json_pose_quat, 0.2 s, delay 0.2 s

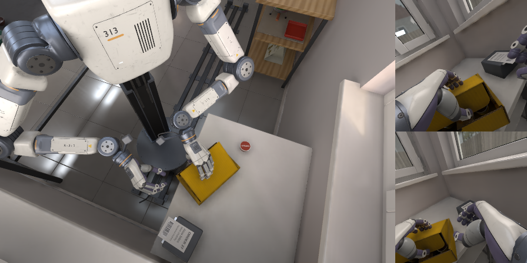R 420 -139 167, 45 67 -60, 88 -45 15, 24, tips 15 27 125, 21 67 125, 4 66 125, -13 67 122, -27 69 110. L 457 -8 114, 36 -16 -92, -93 -9 -35, 64, tips 16 -7 124, 21 -85 126, 4 -87 125, -12 -87 121, -28 -82 109. Base. Camera 609 -113 923, -33 23 -91, 57 82 0
{"right": {"position": [0.420, -0.139, 0.167], "rotation": [0.173, -0.746, -0.493, -0.413], "gripper": 0.024, "thumb": [0.015, 0.027, 0.125], "index": [0.021, 0.067, 0.125], "middle": [0.004, 0.066, 0.125], "ring": [-0.013, 0.067, 0.122], "little": [-0.027, 0.069, 0.110]}, "left": {"position": [0.457, -0.008, 0.114], "rotation": [0.066, -0.714, 0.671, -0.190], "gripper": 0.064, "thumb": [0.016, -0.007, 0.124], "index": [0.021, -0.085, 0.126], "middle": [0.004, -0.087, 0.125], "ring": [-0.012, -0.087, 0.121], "little": [-0.028, -0.082, 0.109]}, "base": [0.000, 0.000, 0.000]}

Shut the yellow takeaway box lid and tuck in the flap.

{"right": {"position": [0.461, -0.182, 0.173], "rotation": [0.164, -0.676, -0.621, -0.361], "thumb": [0.015, 0.027, 0.124], "middle": [0.004, 0.065, 0.125]}, "left": {"position": [0.456, -0.008, 0.110], "rotation": [0.072, -0.713, 0.670, -0.194], "gripper": 0.051, "thumb": [0.015, -0.008, 0.124], "index": [0.020, -0.084, 0.126], "middle": [0.004, -0.083, 0.125], "ring": [-0.013, -0.087, 0.121]}}
